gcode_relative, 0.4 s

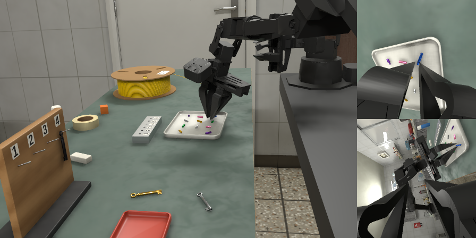R 267 -140 154, 54 84 -1, 0 -1 -100, 30. L 381 -40 18, 25 -4 -97, -82 52 -24, 8. Camera 291 817 311, 18 -93 -33, -98 -17 -6

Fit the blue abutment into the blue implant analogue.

T1 G91 G1 X0.0 Y0.0 Z0.0 A0.0 B0.0 C0.0 S29.8
T2 G91 G1 X-2.5 Y5.0 Z31.2 A-0.3 B0.0 C0.5 S31.1
